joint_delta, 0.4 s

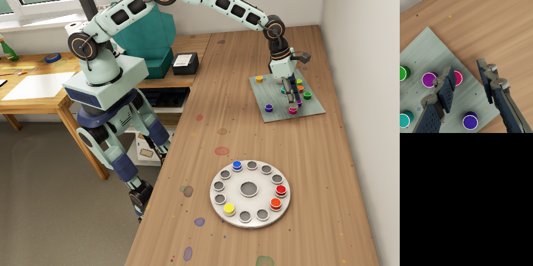R joints -24 61 1 63 -10 40 24, 697 276 100, 30 4 -95, 12 -99 0, 36. Torso joints 416. Base. Camera 928 -554 745, -49 56 -67, 83 52 -17

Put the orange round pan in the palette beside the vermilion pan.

R439552531391489555461500
